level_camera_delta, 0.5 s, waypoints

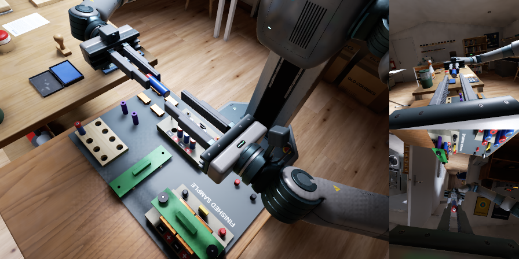R -67 352 372, 70 0 -71, 71 0 70, 17. L -3 352 308, -71 1 70, 70 0 71, 34. Camera 662, 7 82 57, 100 -8 0

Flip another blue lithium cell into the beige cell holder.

R504500496500500500483 L471502526501500501500
